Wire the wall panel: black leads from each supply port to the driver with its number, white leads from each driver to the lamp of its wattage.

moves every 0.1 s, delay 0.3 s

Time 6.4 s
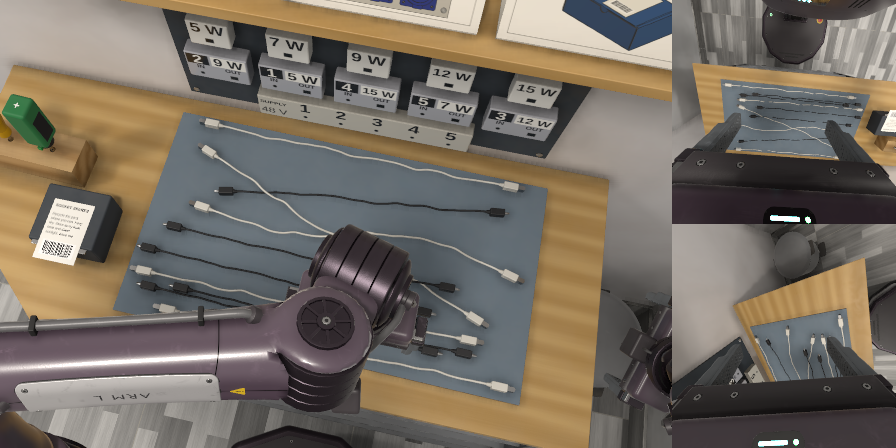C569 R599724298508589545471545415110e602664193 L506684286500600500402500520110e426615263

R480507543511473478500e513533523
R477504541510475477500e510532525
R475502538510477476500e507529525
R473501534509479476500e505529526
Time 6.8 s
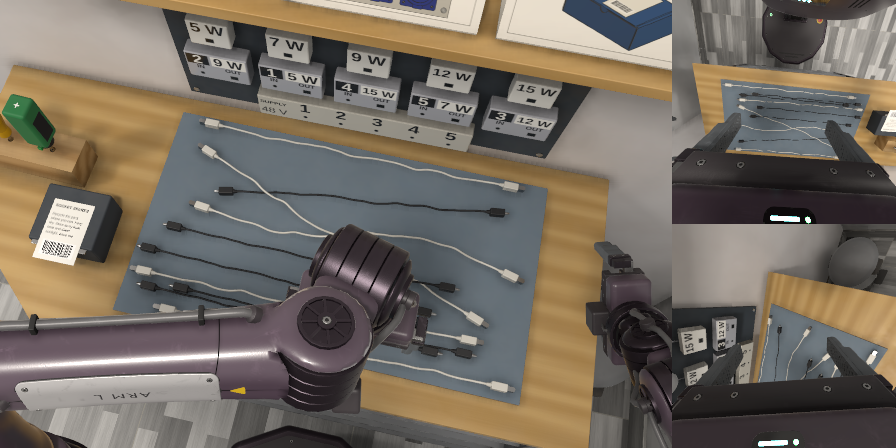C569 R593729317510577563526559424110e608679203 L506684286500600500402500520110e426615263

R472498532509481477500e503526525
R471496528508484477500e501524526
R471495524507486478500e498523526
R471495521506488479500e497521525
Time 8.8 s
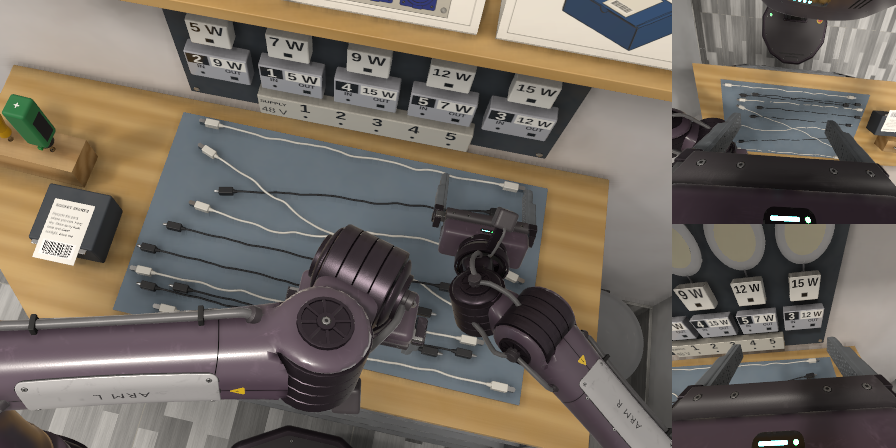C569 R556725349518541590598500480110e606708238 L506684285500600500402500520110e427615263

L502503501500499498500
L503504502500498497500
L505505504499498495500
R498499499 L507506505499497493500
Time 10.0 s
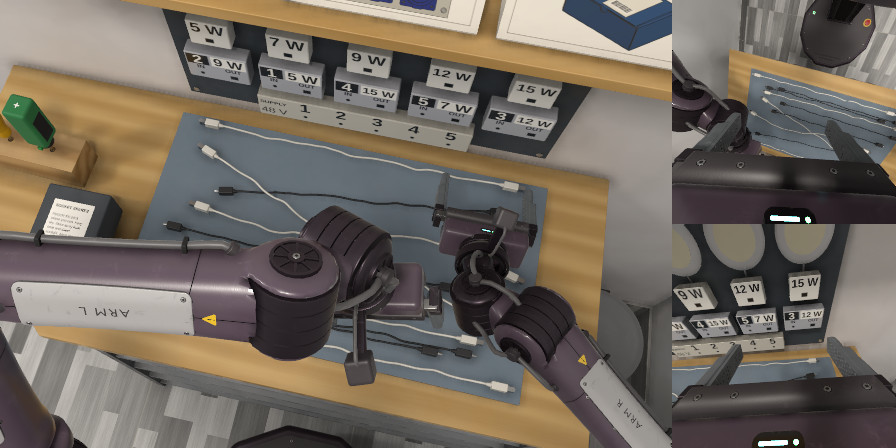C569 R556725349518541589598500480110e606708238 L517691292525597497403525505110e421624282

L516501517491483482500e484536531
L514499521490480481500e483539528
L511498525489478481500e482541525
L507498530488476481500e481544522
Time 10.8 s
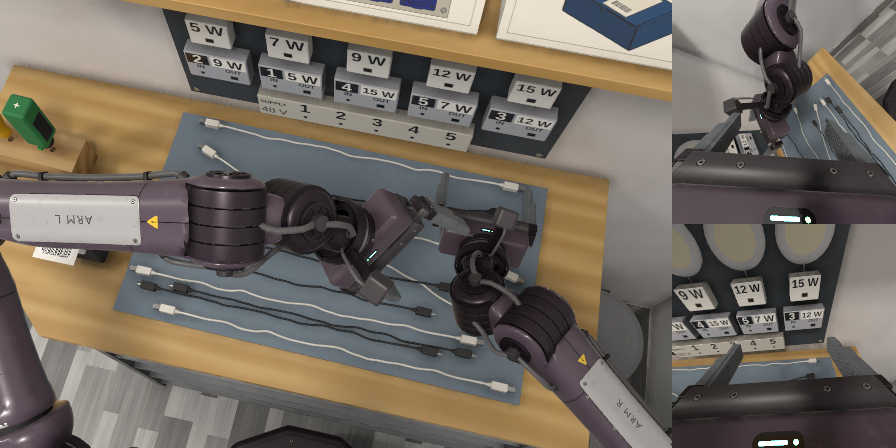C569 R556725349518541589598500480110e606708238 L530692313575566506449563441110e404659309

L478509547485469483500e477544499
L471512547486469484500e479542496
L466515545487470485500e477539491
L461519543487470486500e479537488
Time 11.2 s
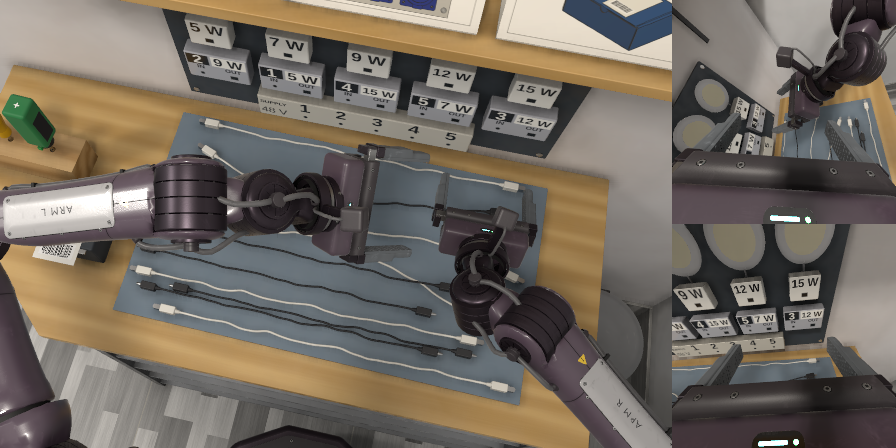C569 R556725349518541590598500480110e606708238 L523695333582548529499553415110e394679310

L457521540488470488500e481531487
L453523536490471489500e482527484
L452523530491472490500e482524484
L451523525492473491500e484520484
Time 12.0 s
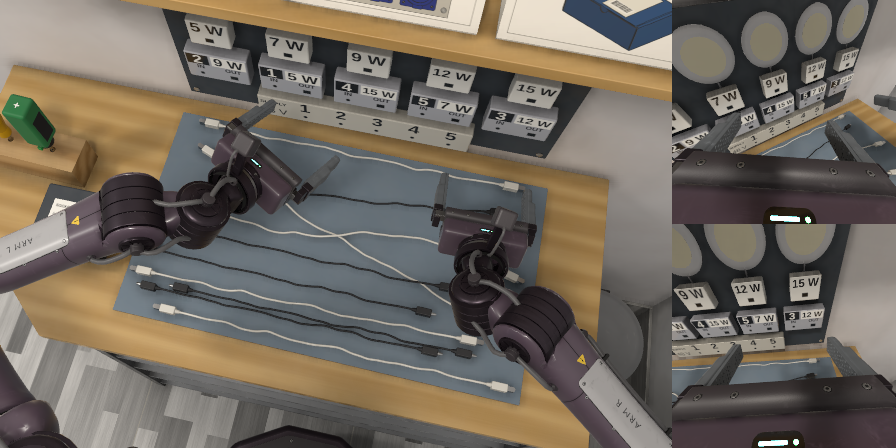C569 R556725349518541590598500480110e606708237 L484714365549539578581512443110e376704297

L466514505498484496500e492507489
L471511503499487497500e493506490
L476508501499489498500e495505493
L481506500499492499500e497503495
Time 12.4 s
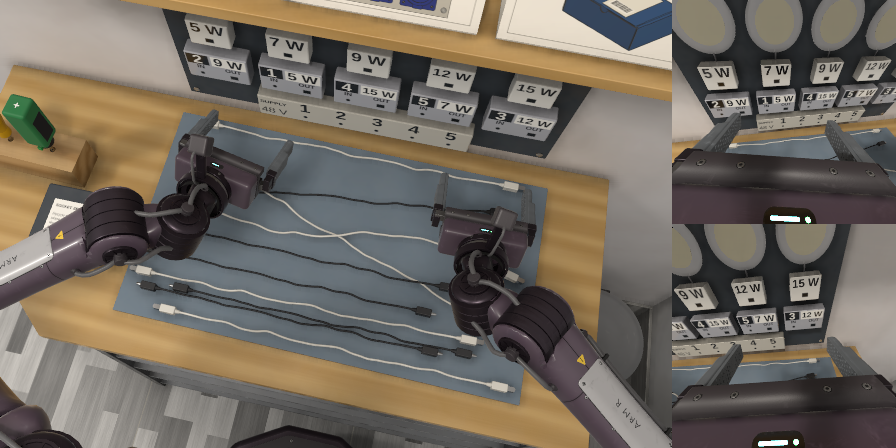C569 R556725349518541589598500480110e606708238 L469721369531541586593503464110e371707292

L487504500500495500500
L494502499500497500500
hold
hold
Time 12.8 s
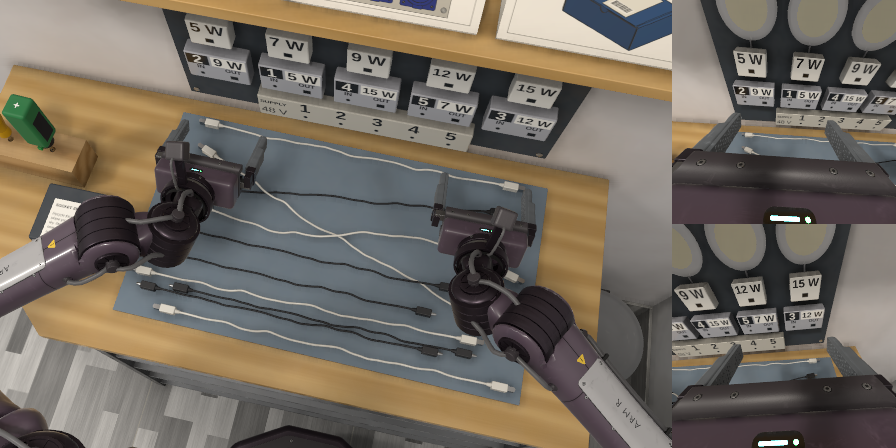C569 R556725349518541590598500480110e606708238 L458724369519541589598500479110e368708287

hold
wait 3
L499498498
hold
hold
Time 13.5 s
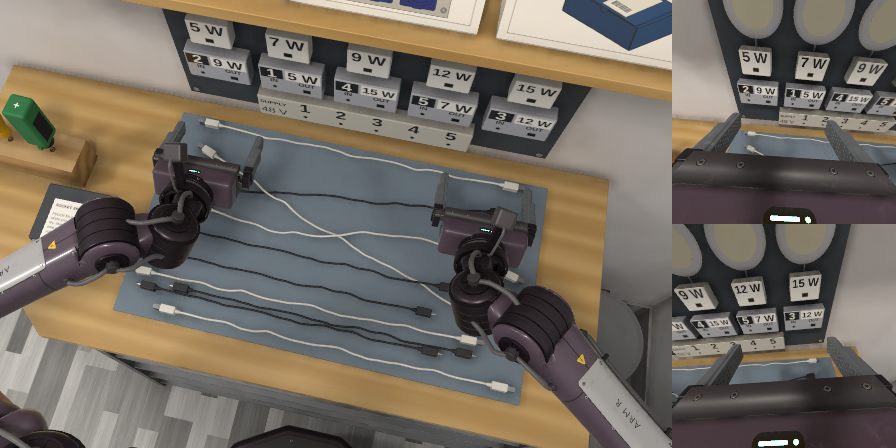C569 R556725349518541590598500480110e606708238 L458725369518541589598500480110e368709287

hold
R500502499e499505501 L499502499e500504500
R500509499e499512501 L499509499e500511500
R500516499e499518502 L500516498e501517501
R500517499e500519502 L500517499e501519501
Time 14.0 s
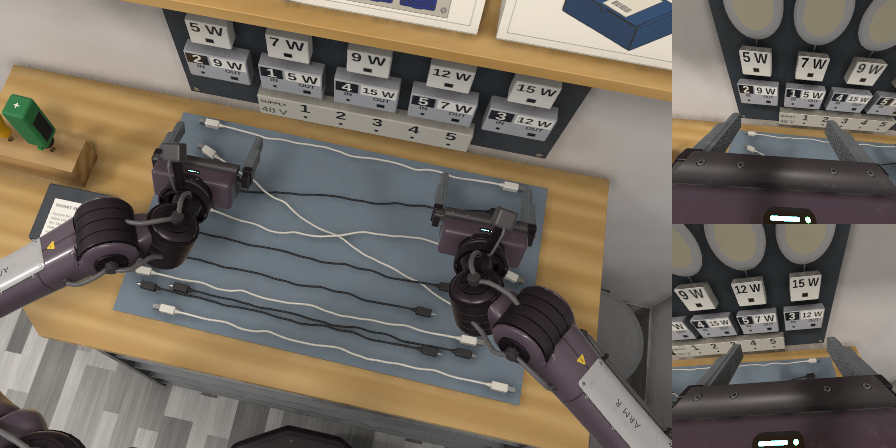C569 R556725349518541590598500480110e606709237 L458725369518541589598500480110e368709287

R500511499e500514502 L500511499e501514501
hold
hold
hold
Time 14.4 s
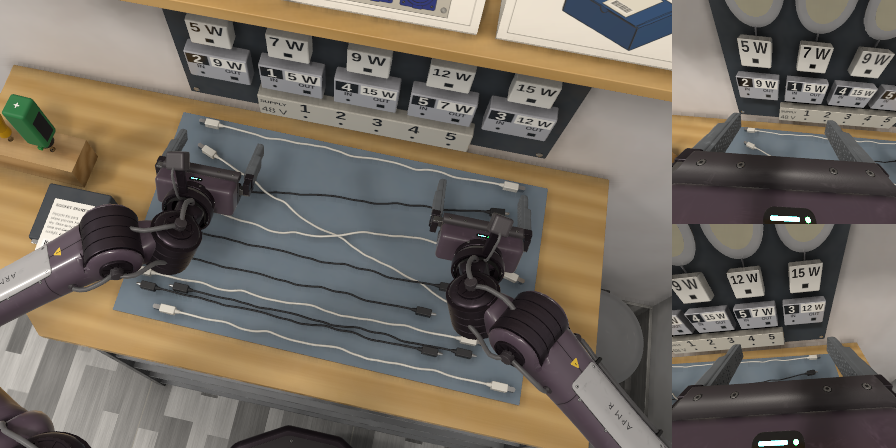C569 R556732349518541589598500480110e606716238 L458732369518541589598500480110e368716287

hold
hold
R502504499500502500460 L497505501500498500460
R505510499499505501460 L493510503499496500460
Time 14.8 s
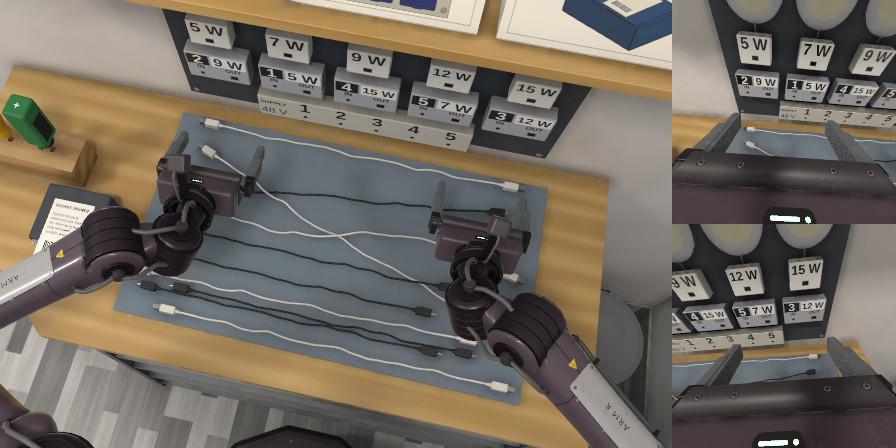C569 R556732349518541590598500480110e606716238 L458732369518541589598500480110e368716287

R509519500498509501460 L488519505498492500460
R513528501498512501460 L483527508498489499500
R516534502497515502470 L480534510497486499460
R518536503497517503500 L477536512496484499472
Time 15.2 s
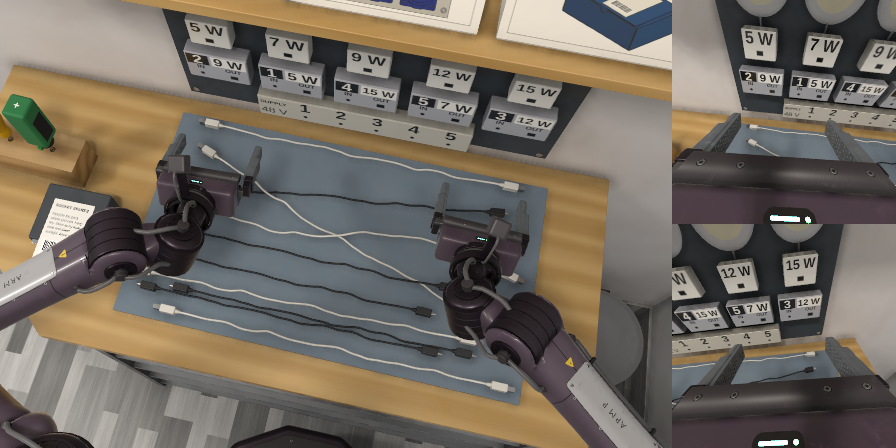C569 R558737349525542587596501472092e605718239 L455737370512542590599500487105e368717287

R519536506497518502500 L478537516496484499500
R519535510497518502500 L481535520497484500500
R519532515497518502500 L484532526497484500500
R519530519497518502500 L486530530496485499500
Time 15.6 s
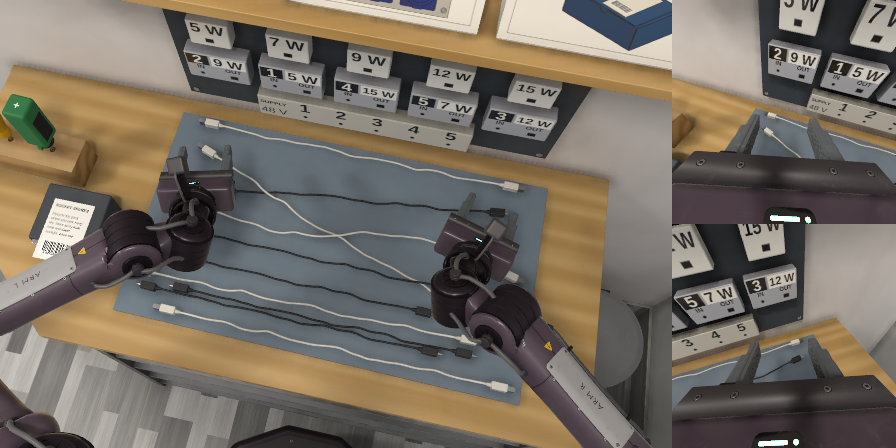C569 R566753352544547576586502449062e601724244 L445753377492547588599498510062e371721288

R518528522497517503500 L488528533496485499500
R517527523497516503500 L489528533496485499500
R516526523498515502500 L493526532497487499500
R514524524499513501500 L496524530498489499500
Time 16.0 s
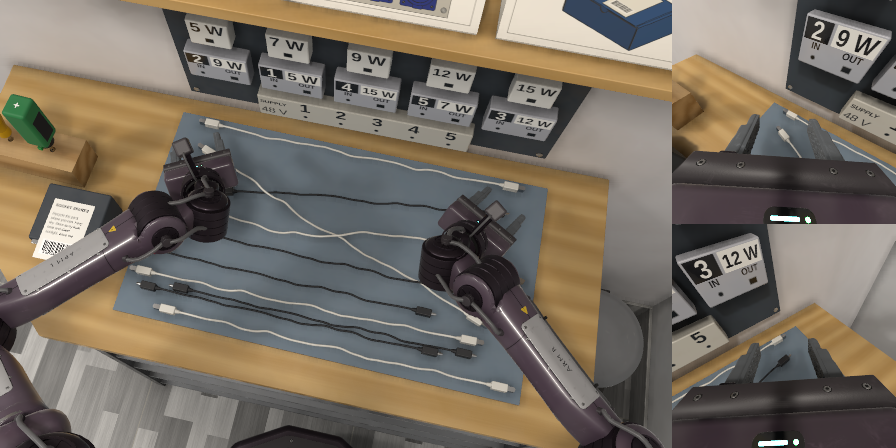C569 R575767361561553559569502428062e592731255 L439767390472552580594498534062e381727294

R511522525499510501500 L500522528498491500500
R507520525499508501500 L503519527499493500500
R505518523499506501500 L505517524499495499500
R504514521500504501500 L505514520499496499500
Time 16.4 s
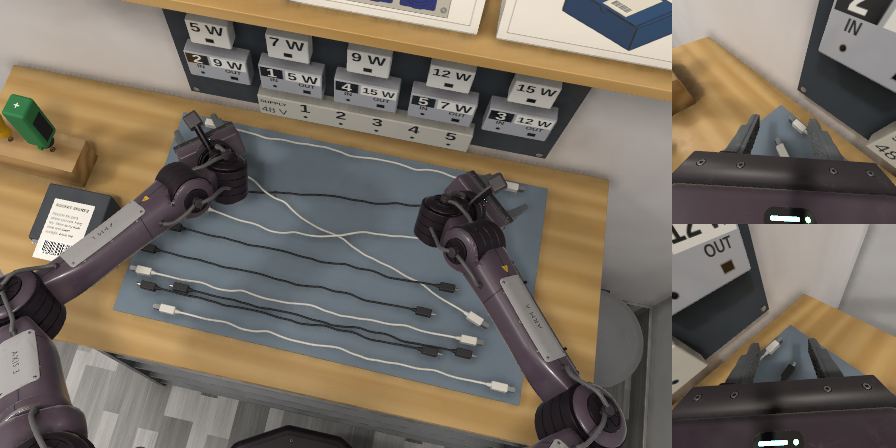C569 R581779372571556544553500415062e580732268 L436779404458556572586500550062e396730302

R503509514500502501500 L504509514
R502505508500501501500 L503504508500499500500
L501501502
R500499500
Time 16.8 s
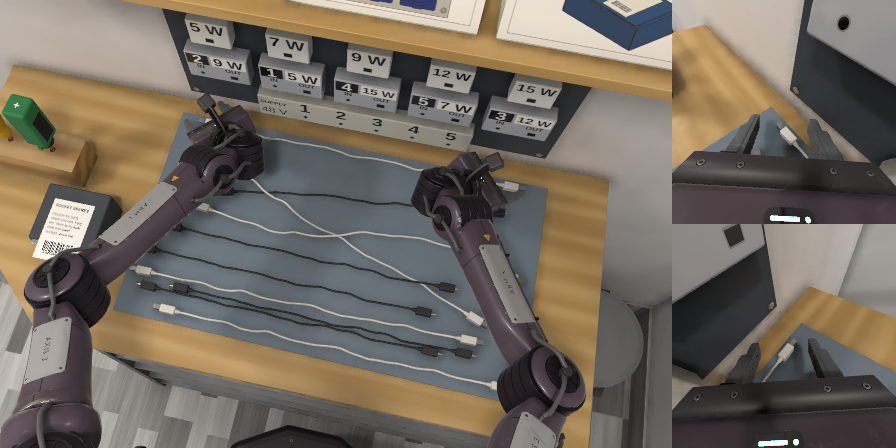C569 R583786381573557538546500411062e569731277 L438786414454557568583500556062e409730307

hold
hold
L500499499
hold
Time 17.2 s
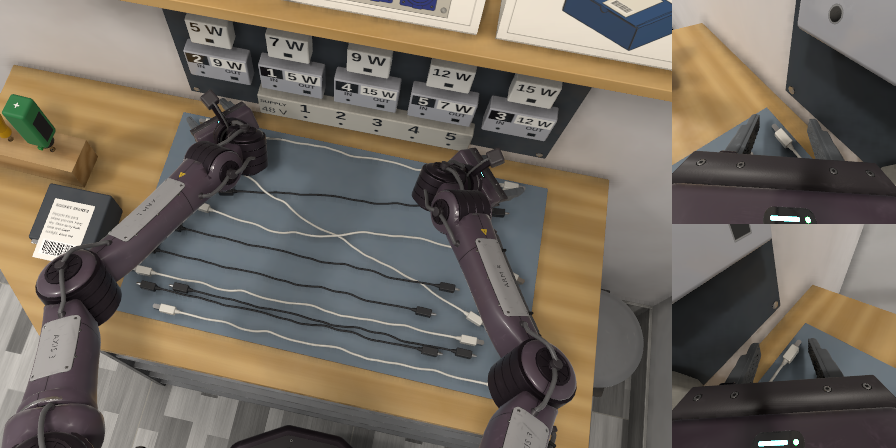C569 R583787382573557537546500411062e568730278 L438787415454557568582500557062e411730308

R499499497
R499498497
hold
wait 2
L500503499500498500480
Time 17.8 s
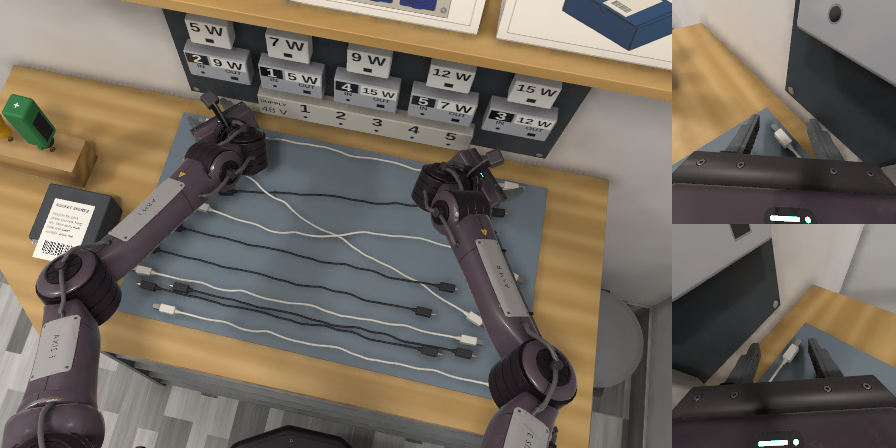C569 R583787382573557538546500411062e568730278 L438787415454557568583500556062e411730308

L500508499500497500500
L501512499500496500500
R500499498 L500514499500495500500
L500514499
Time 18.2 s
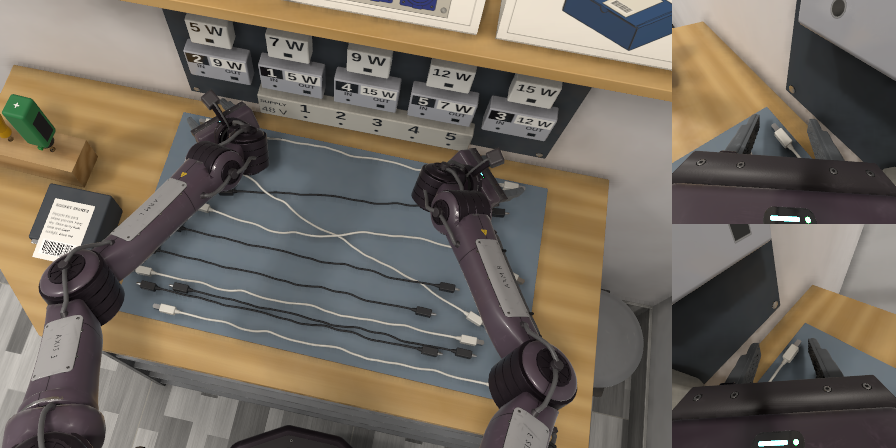C569 R583787382573557538546500411062e568730278 L438789415452557566581500558057e414730308

L500512498
L499510498501499500500
L500508498
L500503498500500500500
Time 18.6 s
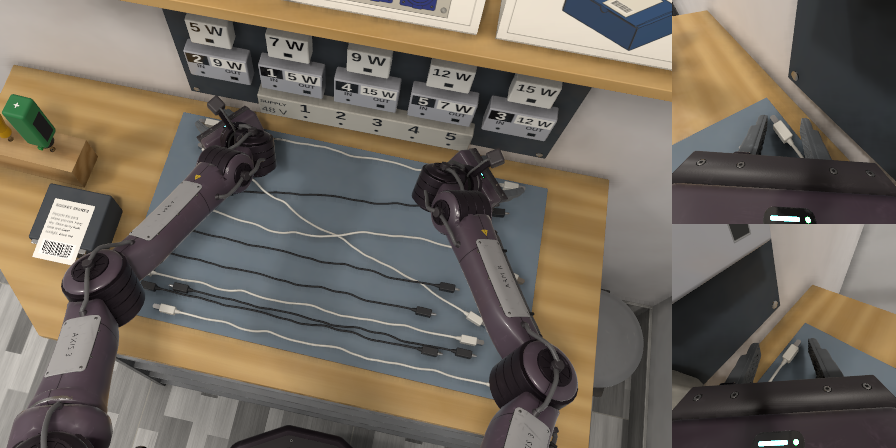C569 R583787382573557538546500411062e568730278 L438795415449557564578500562042e420731308

hold
L498503498499500499460
L498503498499500499460
L499503498500500500460
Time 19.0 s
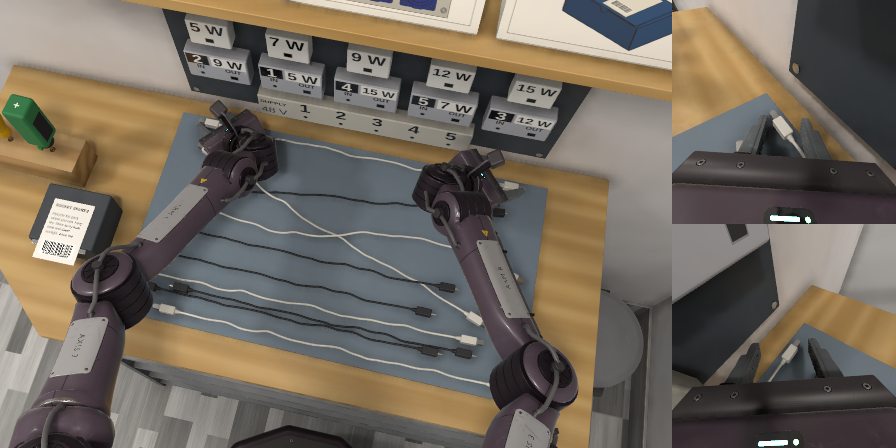C569 R583787382573557538546500411062e568730278 L439797415448557564578500563042e422731308

L499503498
L499503498499500499462
hold
hold
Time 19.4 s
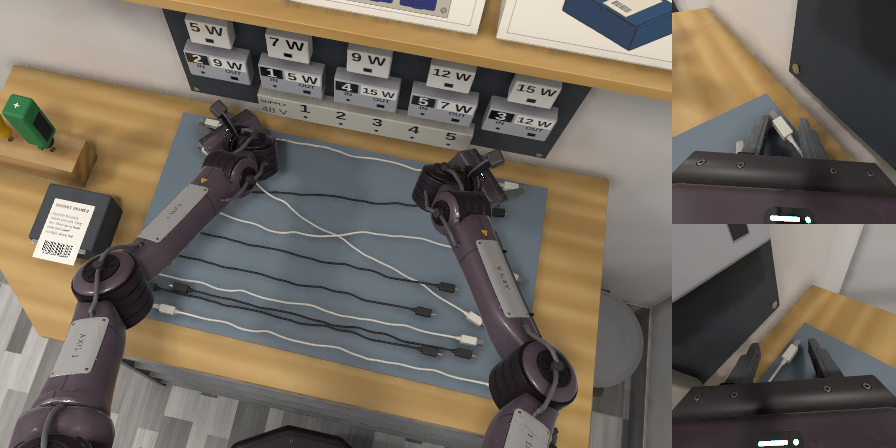C569 R583787382573557538546500411062e568730278 L439797416448556564578500563024e423731309

hold
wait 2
L499499495
L500494491
L503488486
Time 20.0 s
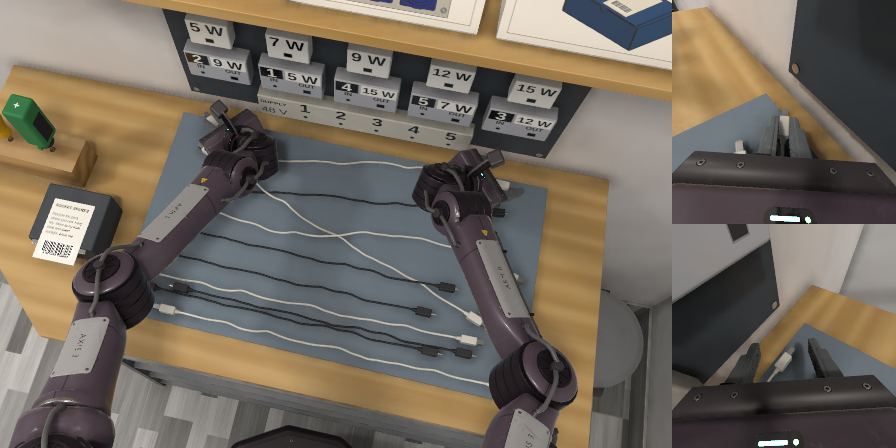C569 R583787382573557538546500411062e568730278 L439797416448557564578500563013e423731309

L506485483
L505489486
L503493492
L502497496
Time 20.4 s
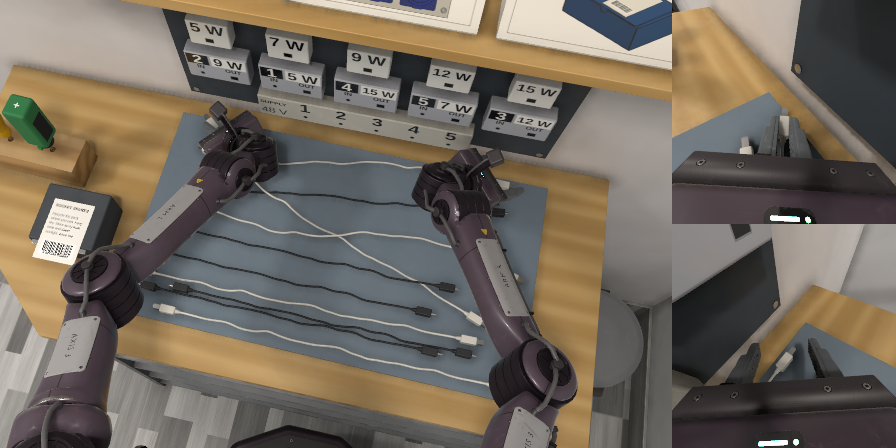C569 R583787382573557538546500411062e568730278 L440794412449558564578500563013e416732307

hold
hold
hold
R500503499500500500481
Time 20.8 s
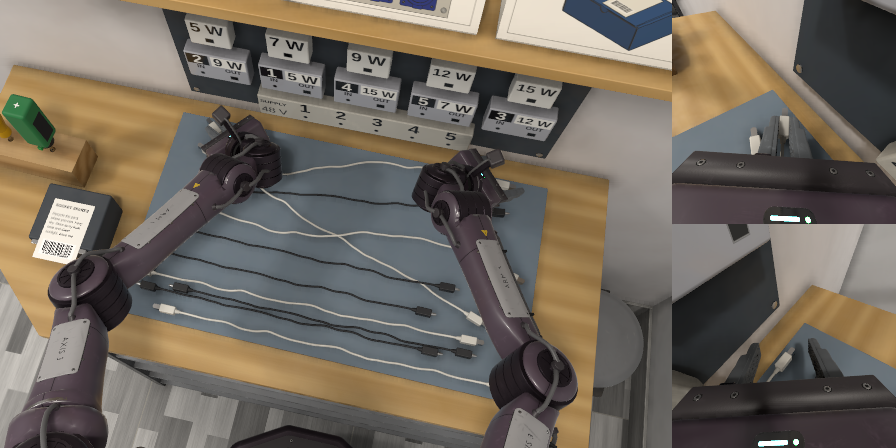C569 R583787382573557538546500411062e568730278 L442792409449558564578500563013e415733307

R500508500500499500500
R500512501
R500514501500499500500
R500514500
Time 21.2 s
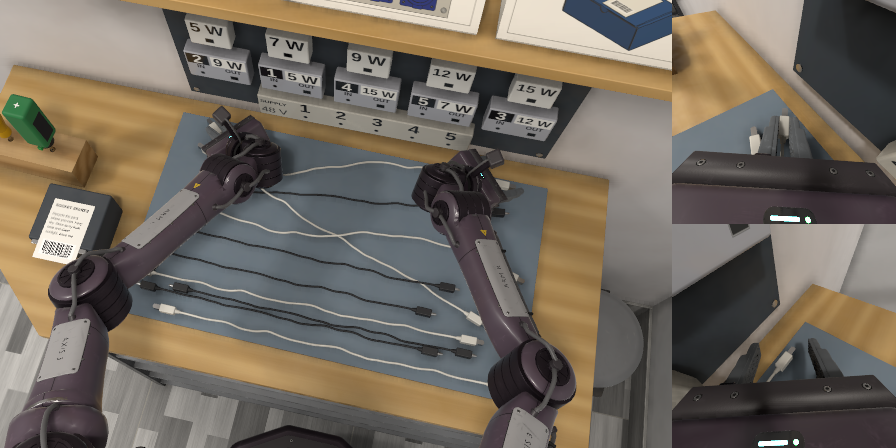C569 R583789382573557538546500411062e567731278 L442792409449557564578500563013e414733307

R500513499
R500510498
R499507498
R500503498
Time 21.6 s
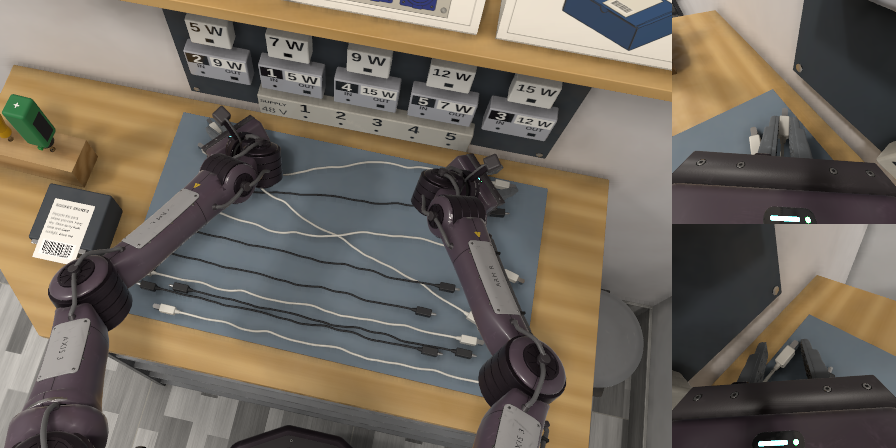C569 R583795383572557538547500412043e564731280 L442792409449558564578500563013e414733307

R500502497
L500499499
R500502498500499500460
R500502498500499500460
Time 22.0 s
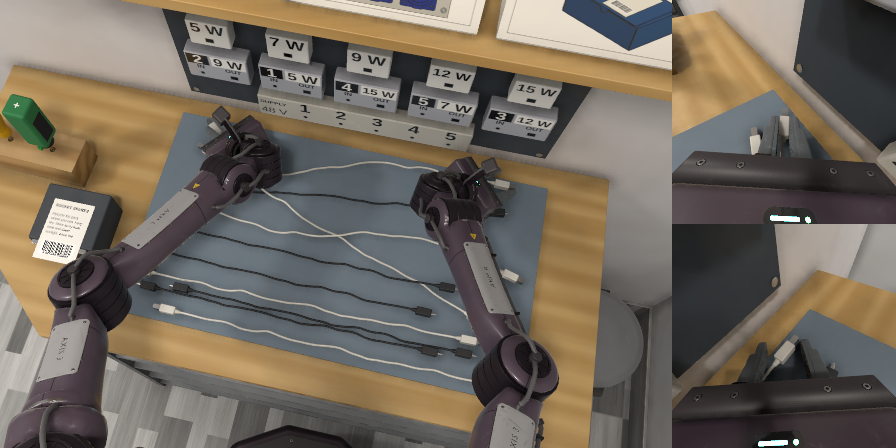C569 R583797383573557539547500412043e563732280 L441791409449557564578500563013e415733307

R500502498500500501460
R501502498
hold
R500502498500500501465
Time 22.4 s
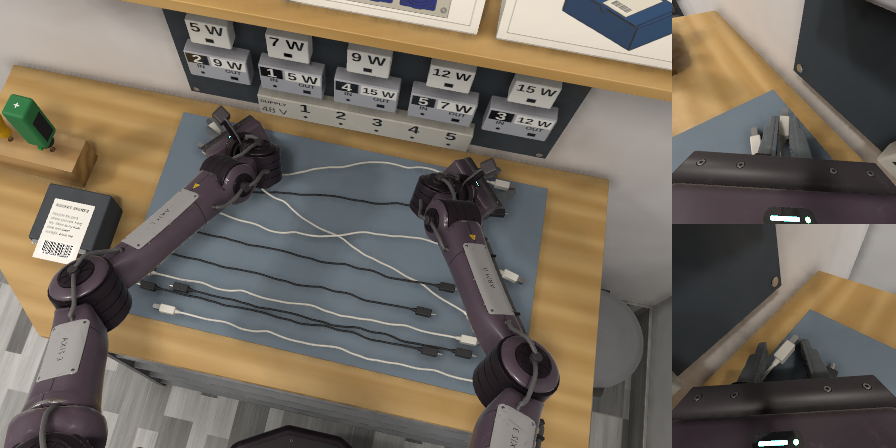C569 R583797383573557539547500412043e563732280 L441791409449558564578500563013e415733307

hold
hold
R500502498
hold
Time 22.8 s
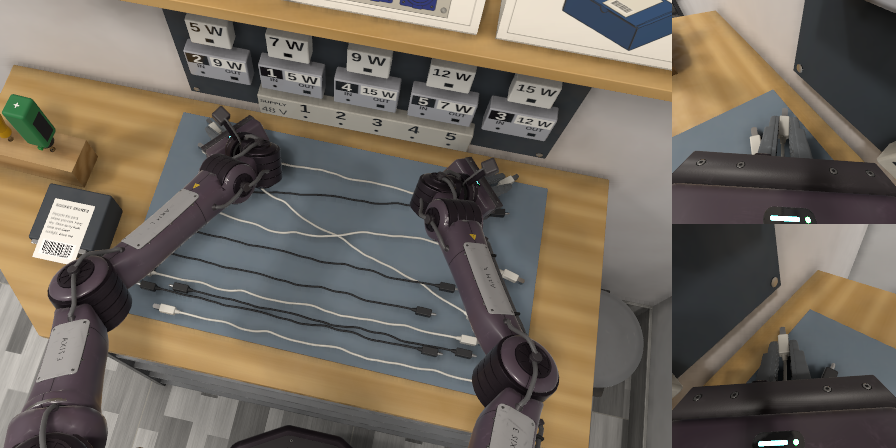C569 R583797383572557539547500412013e563732280 L441791409449558564578500563013e415733307

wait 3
R499499497500499501500 L500498497501501499500
R498495494501498503500 L500496495501502497500
R497488491503498505500 L500494491501502495500
R495481488505497506500 L501491487502503492500
R493479486507496508500 L503488484502505490500
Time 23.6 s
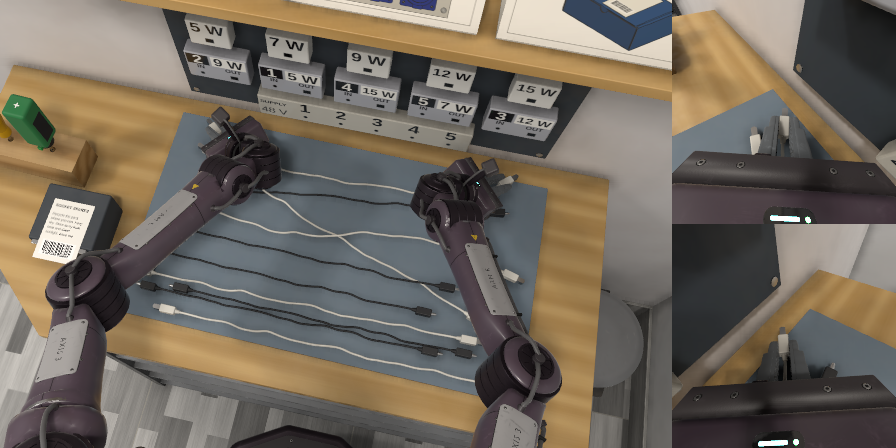C569 R583796383571558540548501413013e566732278 L441791408451558565579498562013e412733306

R493479485508495510500 L506486483502506488500
R492482486508494511500 L511483483503506486500
R491486486509493512500 L516481482504506485500
R490489486510493513500 L520480482504506485500
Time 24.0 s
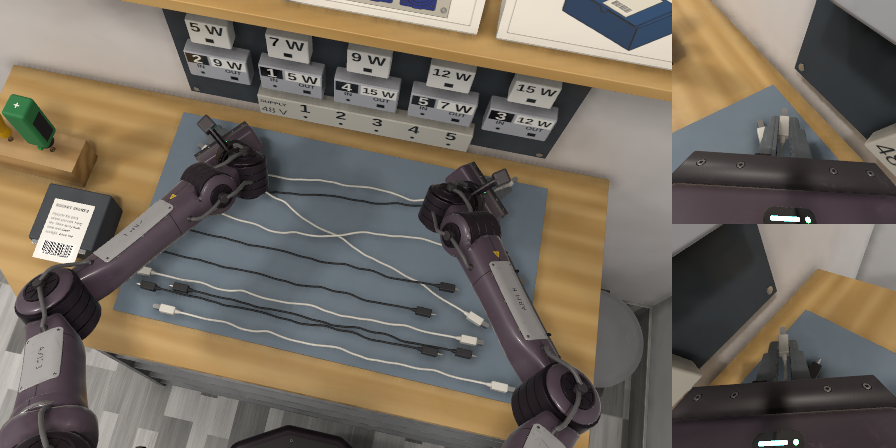C569 R580788377560562550553516416013e579734268 L443786402465562570581484556013e400735301

R490490485510493513500 L521479482503507484500
R490490485510493513500 L521478481503507484500
R490490485511493513500 L521478481504507484500
R490490485511493513500e514499470 L521478481504507484500
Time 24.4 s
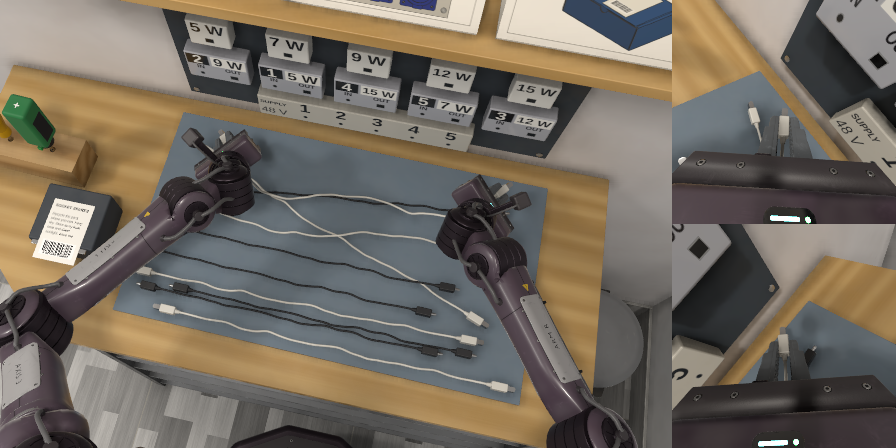C569 R576783371542564565556538426013e589735254 L452777394487564576580462546013e391739294

R490489485510493513500e513497471 L521478481504507484500
R491489486510493513500 L524478481504507483500e493506488
R493488487510493513500 L528477482504508483500e497507490
R496488488510493513500 L534477482504507484500
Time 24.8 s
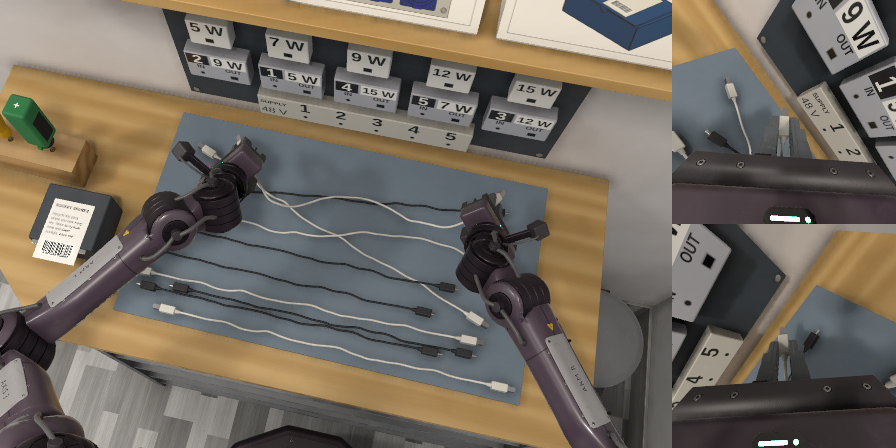C569 R571778364521559578553560440013e597734240 L462768386511559580572440535013e385741287

R500488489510493513500 L540478482503507485500
R503488490510493513500 L546479482503507485500
R505487491510493512500 L549478483504507484500
R505486491510493512500 L550478483504507484500
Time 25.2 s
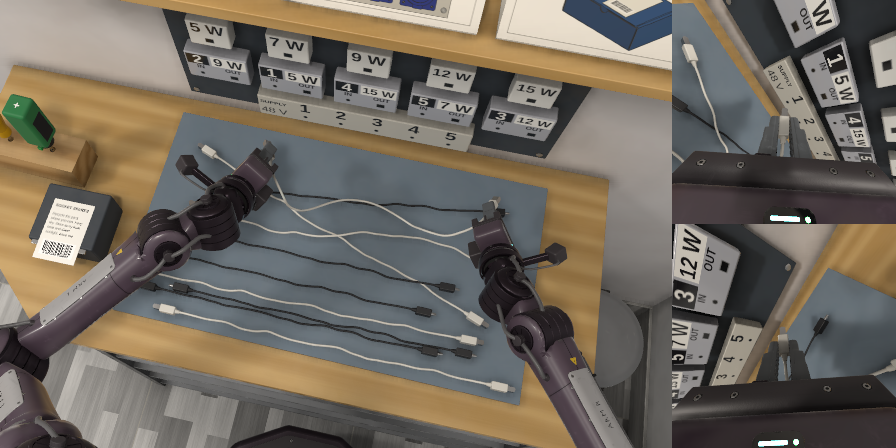C569 R569773359501549587544578455013e602729229 L477758379533549581558422524013e385744284

R505486491510493513500 L549478483504507484500
R505485491510493513500 L549478482504507484500
R505485491510493512500 L549478482504507485500
R505485491510493512500 L548478482504507485500
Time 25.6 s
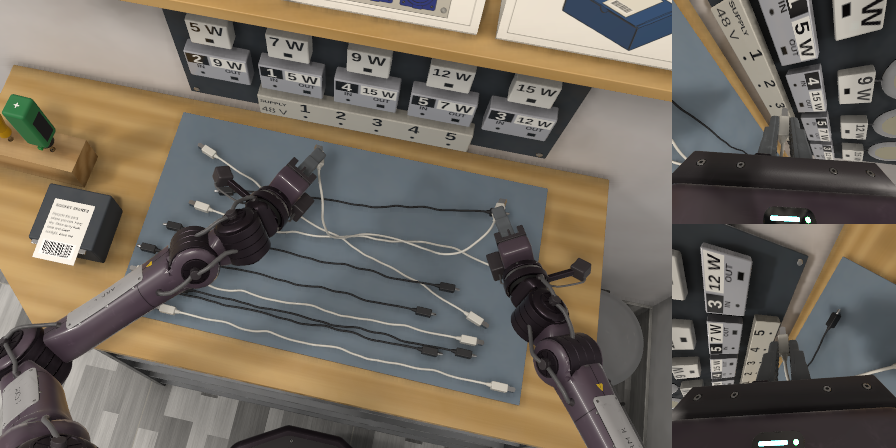C569 R572767355483534592531591472013e606723221 L499748372552534579539409513013e393748286

R505486491510494512500 L547477482503507484500
R505486492509494512500 L545478485503506485500
R505486496509494511500 L543480489503506486500
R506489506507495509500 L535484500503505489500
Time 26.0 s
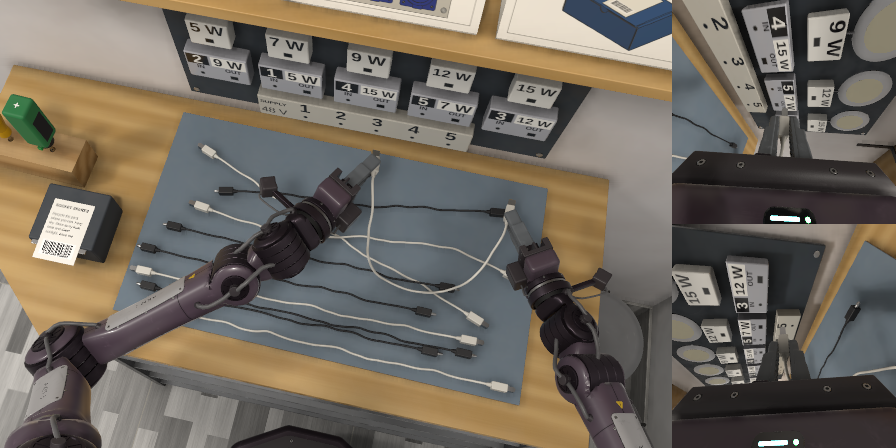C569 R575762352470518594517598486013e606720217 L519740365564518574521402506013e402751287

R507493518505497506500 L526489513502503493500
R507495530 L517494527501502496500
R507498536501500501500 L511497536
R506499536 L507499536
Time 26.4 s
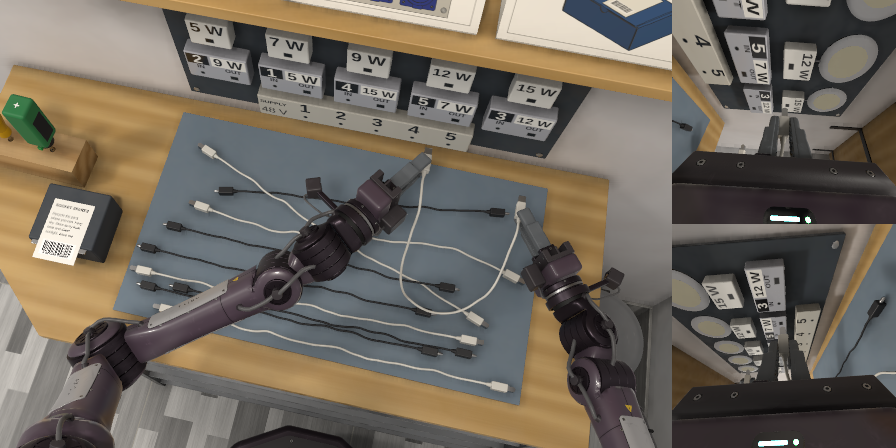C569 R578757353461502592502600498013e605723217 L537732364572502570503400500013e416754289

R506499532 L505499532
R505497524 L504498524
R503498516 L502498516
R501499510 L500499510
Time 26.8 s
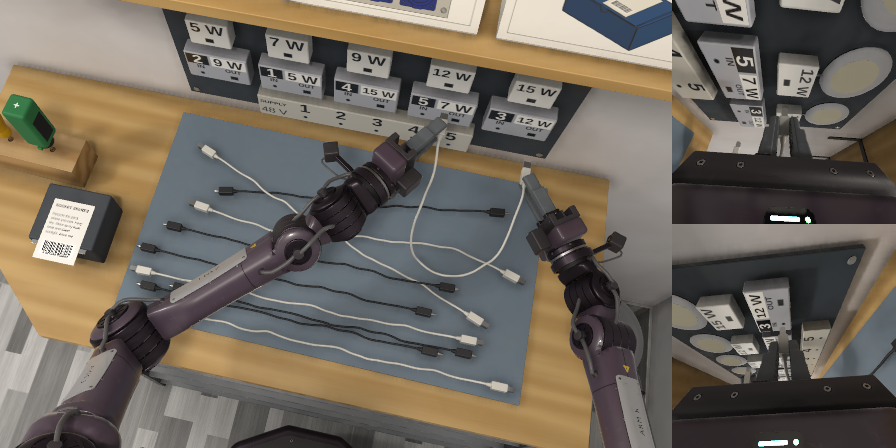C569 R582757371460499592500600501013e600733232 L543732381573500569500400500013e427748296

R500498505 L500499505
L499498502
hold
R499499499
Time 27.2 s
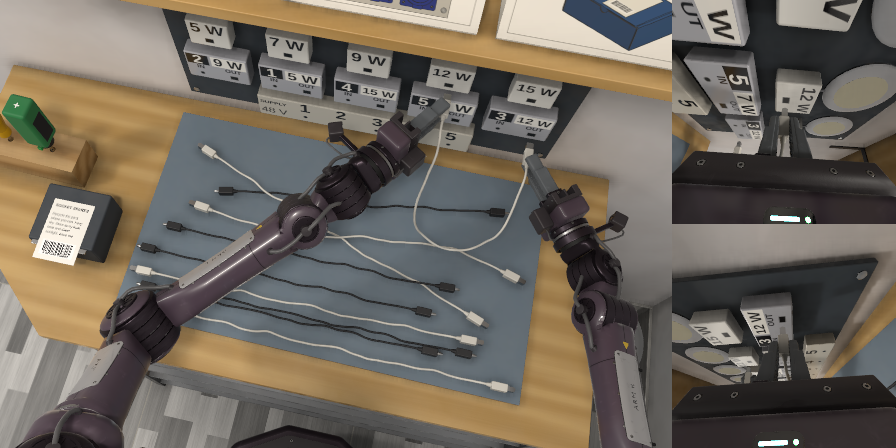C569 R583757376461500592500600500013e598734238 L544731387573500569500400500013e430746299

hold
hold
hold
L498500499
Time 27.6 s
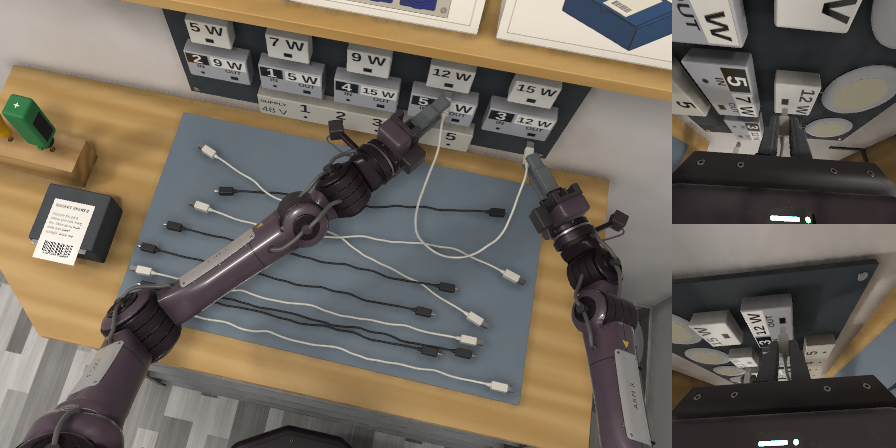C569 R583757376461500592500600500013e598733238 L544731387573500569500400500013e430745299

R498499499 L497500499
hold
hold
hold
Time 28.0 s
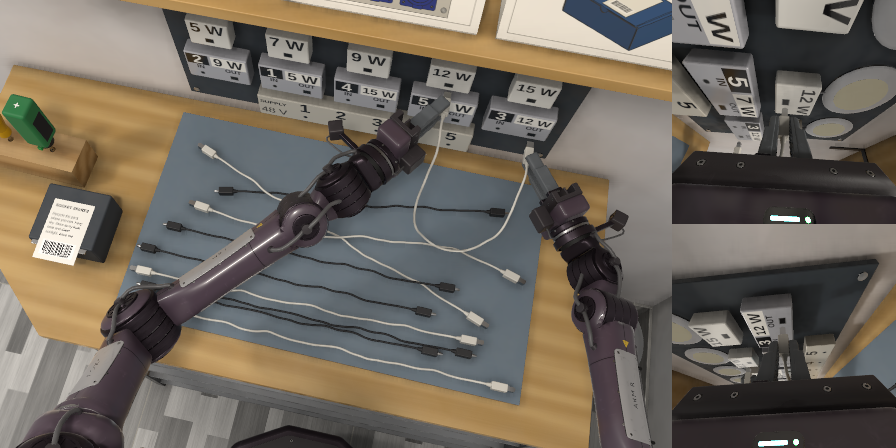C569 R583757376461500592500600500013e598733238 L544731387573500569501400500013e430746299

hold
hold
hold
hold
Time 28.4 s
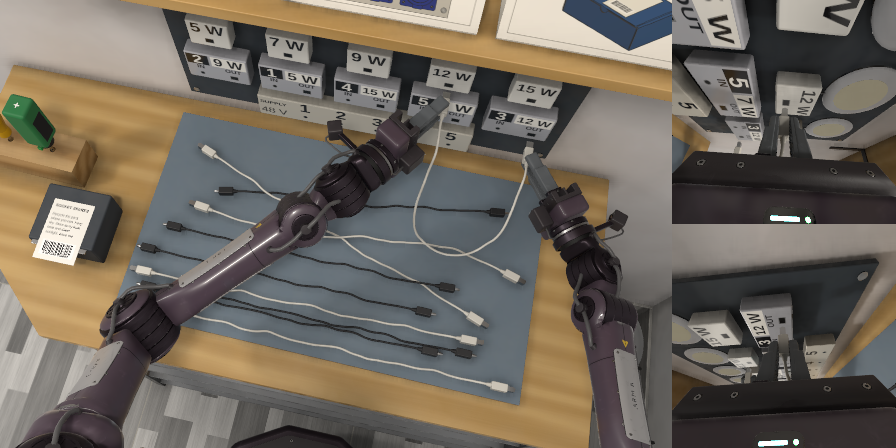C569 R583757377461500592500600500013e598734238 L544732387573500569501400500013e429746299

R500498502 L500498502
R501498506 L501497504
R500499506 L501498505
R500499505 L500499504
R500498504 L499498504
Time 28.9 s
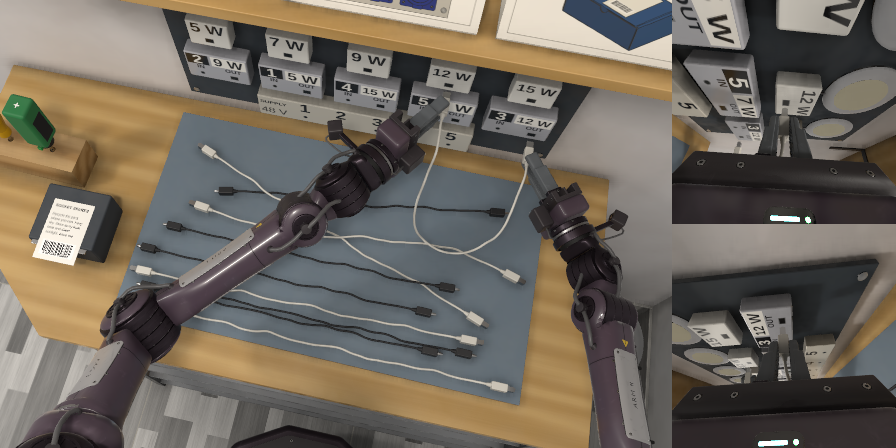C569 R583756377461500592500600500013e597734239 L544731388573500569500400500013e430745299

R500498504 L500498504
R500499504 L500499504
R500499505 L500499504
L500498503
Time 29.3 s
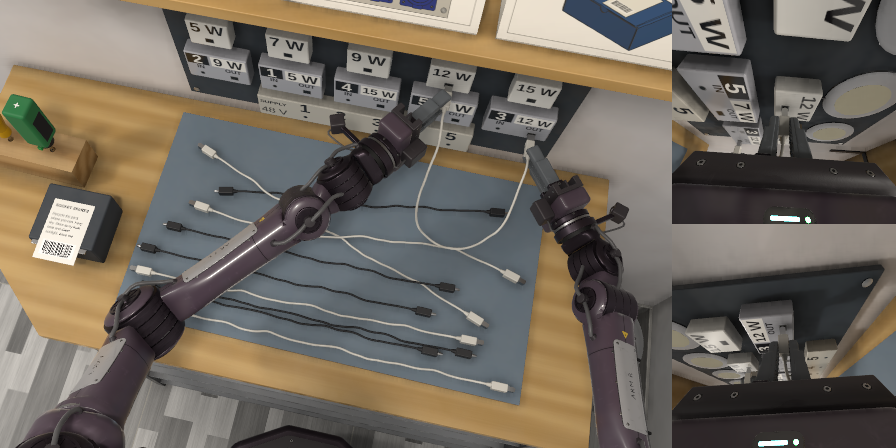C569 R584757380461500592500600500013e596734242 L545731391573500569500400500013e432744300

L500499502
R499498501500500500500
hold
hold
